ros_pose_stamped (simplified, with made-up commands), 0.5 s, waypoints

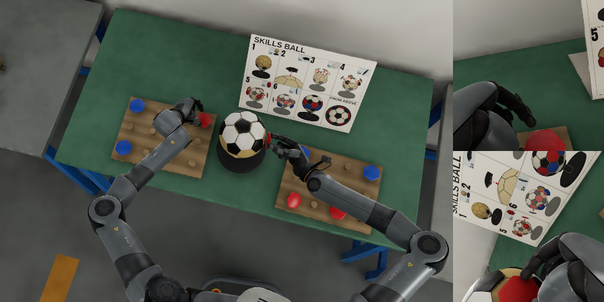R 621 -12 961, 24 96 16, 74 -7 -67, 20, tips 16 22 123, 26 72 125, 6 45 64, -14 43 57. L 726 256 845, 3 -40 -91, -98 -18 5, 24, tips 17 -19 123, 26 -74 125, 6 -44 75, -13 -40 67. Base. Camera 103 66 2334, 32 5 -95, 14 -99 0
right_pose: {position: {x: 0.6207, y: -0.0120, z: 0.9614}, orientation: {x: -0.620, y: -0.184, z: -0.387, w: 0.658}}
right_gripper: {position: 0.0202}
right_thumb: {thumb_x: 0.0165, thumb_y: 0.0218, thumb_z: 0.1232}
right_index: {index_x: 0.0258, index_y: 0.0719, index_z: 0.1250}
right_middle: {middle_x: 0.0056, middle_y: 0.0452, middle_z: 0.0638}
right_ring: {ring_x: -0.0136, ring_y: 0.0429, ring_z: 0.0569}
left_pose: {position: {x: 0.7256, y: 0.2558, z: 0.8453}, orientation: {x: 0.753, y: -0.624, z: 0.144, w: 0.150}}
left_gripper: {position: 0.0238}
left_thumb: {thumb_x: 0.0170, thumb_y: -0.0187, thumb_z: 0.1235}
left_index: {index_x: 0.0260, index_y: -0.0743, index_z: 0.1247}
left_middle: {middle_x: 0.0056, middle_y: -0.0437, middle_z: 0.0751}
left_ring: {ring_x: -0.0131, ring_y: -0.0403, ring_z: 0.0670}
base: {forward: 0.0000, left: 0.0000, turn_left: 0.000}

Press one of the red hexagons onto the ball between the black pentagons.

right_pose: {position: {x: 0.6310, y: -0.0046, z: 0.9659}, orientation: {x: -0.619, y: -0.184, z: -0.370, w: 0.668}}
right_gripper: {position: 0.0050}
right_thumb: {thumb_x: 0.0175, thumb_y: 0.0282, thumb_z: 0.1222}
right_index: {index_x: 0.0258, index_y: 0.0650, index_z: 0.1238}
right_middle: {middle_x: 0.0056, middle_y: 0.0448, middle_z: 0.0642}
right_ring: {ring_x: -0.0136, ring_y: 0.0424, ring_z: 0.0575}
left_pose: {position: {x: 0.7281, y: 0.2449, z: 0.8278}, orientation: {x: 0.756, y: -0.620, z: 0.146, w: 0.150}}
left_gripper: {position: 0.0235}
left_thumb: {thumb_x: 0.0170, thumb_y: -0.0185, thumb_z: 0.1235}
left_index: {index_x: 0.0265, index_y: -0.0743, index_z: 0.1247}
left_middle: {middle_x: 0.0056, middle_y: -0.0437, middle_z: 0.0752}
left_ring: {ring_x: -0.0132, ring_y: -0.0404, ring_z: 0.0671}
